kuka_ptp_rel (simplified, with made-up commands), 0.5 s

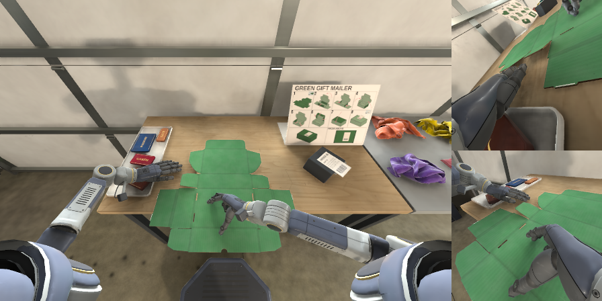R joints 68 46 -128 115 31 -30 62, 311 37 803, -25 62 -74, 93 37 -1, 96, tips 15 -12 123, 24 106 124, 5 107 125, -10 41 66, -22 39 60. L joints 75 48 -86 65 107 -63 -87, 487 292 743, 15 -26 -95, -48 82 -30, 30, tips 55 -104 74, 27 -144 97, 5 -154 102, -18 -145 97, -40 -123 85. Torso joints 543. Base. Head 0 49. Camera 109 1 1402, 66 0 -75, 0 -100 0

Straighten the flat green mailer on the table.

R: PTP_REL {A1 4.66, A2 4.65, A3 -7.64, A4 -2.62, A5 -1.78, A6 20.95, A7 -10.45}
R: SET_middle({middle_x 4.2, middle_y 1.4, middle_z 0.4})
L: PTP_REL {A1 0.31, A2 -0.06, A3 -0.10, A4 0.28, A5 -0.07, A6 -0.02, A7 0.00}
L: GRIP(29.0)
